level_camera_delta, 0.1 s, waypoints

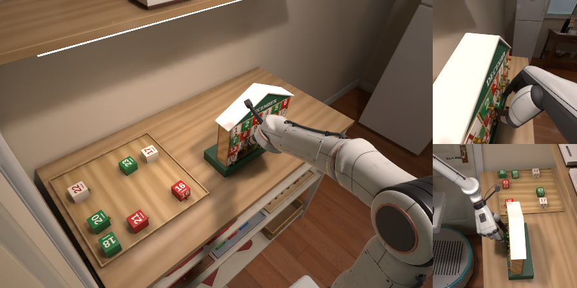R 191 713 754, -33 85 42, 79 1 61, 22, tips 20 36 176, 21 96 178, 9 64 89, -15 61 79, -31 59 72. Base. Camera 852, 4 71 71, 100 -6 0

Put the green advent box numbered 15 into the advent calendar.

R500501499500498500501t500499500i500501500m500500500r500500500l501499501 B500500500
